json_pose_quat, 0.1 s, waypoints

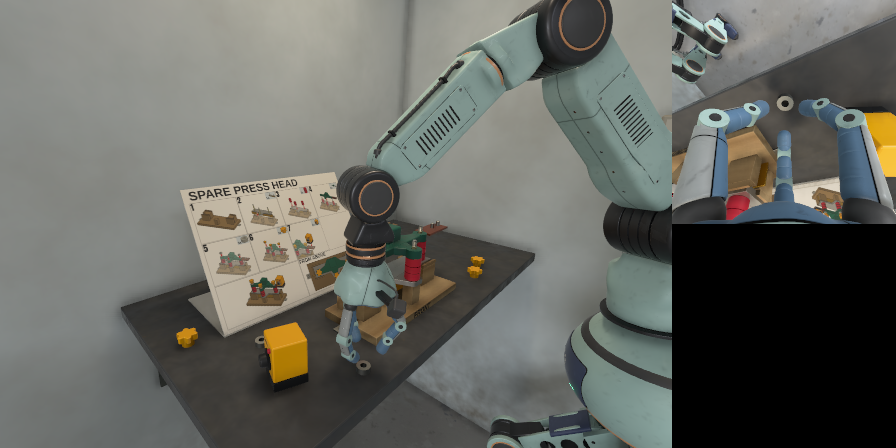R 378 300 49, -1 -1 -100, 94 34 -2, 40, tips 0 -28 146, 24 14 147, -24 14 146. Base. Camera 210 729 391, 44 -85 -29, -89 -46 1
{"arm": {"position": [0.378, 0.300, 0.049], "rotation": [0.004, -0.573, -0.820, 0.007], "gripper": 0.040, "thumb": [0.000, -0.028, 0.146], "index": [0.024, 0.014, 0.147], "middle": [-0.024, 0.014, 0.146]}, "base": [0.000, 0.000, 0.000]}

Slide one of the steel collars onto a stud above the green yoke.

{"arm": {"position": [0.379, 0.301, 0.039], "rotation": [0.002, -0.571, -0.821, 0.006], "index": [0.025, 0.014, 0.147]}}
